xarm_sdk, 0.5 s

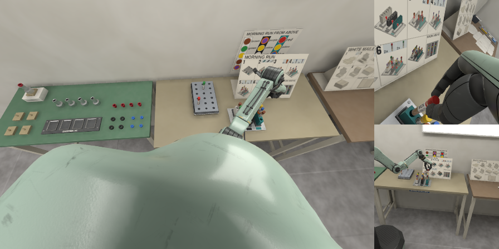R 755 -178 178, 0 0 -100, 74 -67 0, 4, tips 19 39 149, 21 72 151, 8 52 84, -13 49 75. Base. Camera 85 27 853, 39 19 -90, 44 -90 0
arm.set_servo_cartesian([754.6, -178.2, 178.4, -179.9, 0.1, 47.9])
arm.set_gripper_position(31)
arm.move_thumb(19.2, 38.6, 148.6)
arm.move_index(21.1, 71.6, 150.6)
arm.move_middle(8.3, 52.2, 84.4)
arm.move_ring(-13.4, 48.7, 75.1)
base.move(0.0, 0.0, 0.0)

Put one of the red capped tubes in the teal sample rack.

arm.set_servo_cartesian([754.9, -179.1, 150.8, -179.9, 0.2, 47.8])
arm.set_gripper_position(0)
arm.move_thumb(19.5, 41.9, 147.9)
arm.move_index(21.9, 69.0, 149.8)
arm.move_middle(8.2, 52.2, 84.2)
arm.move_ring(-13.4, 48.7, 75.0)
